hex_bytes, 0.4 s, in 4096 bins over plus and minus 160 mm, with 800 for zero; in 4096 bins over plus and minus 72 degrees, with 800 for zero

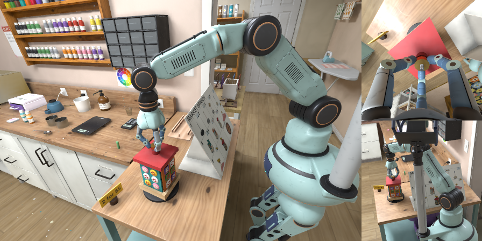R -113 380 500, 0 100 0, 100 0 -7, 27, tips 0 -21 146, 18 11 146, -19 11 146. Base. Camera 603, -2 49 87, 100 5 0

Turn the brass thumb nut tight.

7FB8038087FE7FFC77EB380080D7F87EC7F27F28127F57FA800800800
